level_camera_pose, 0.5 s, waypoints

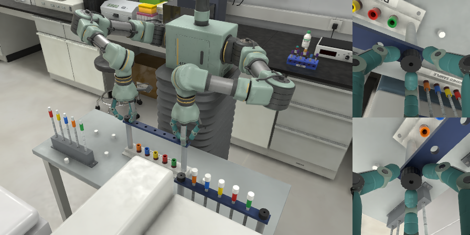R -183 647 941, 0 100 0, -36 0 -93, 33, tips 0 -24 147, 21 12 147, -21 12 146. L 37 647 808, 0 100 0, 93 0 36, 33, tips 0 25 146, 21 -12 147, -21 -12 147. Base. Camera 831, 1 57 82, 100 -1 0
R454662485500600500464500407033t500500500i500500500m500500500 L509662452500600500593500536033t500500500i500500500m500500500 B500500500

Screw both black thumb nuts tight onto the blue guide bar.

R454662485500600500464500407008t500514497i486492495m512493496 L509662452500600500593500536021t500494500i495503499m504503499
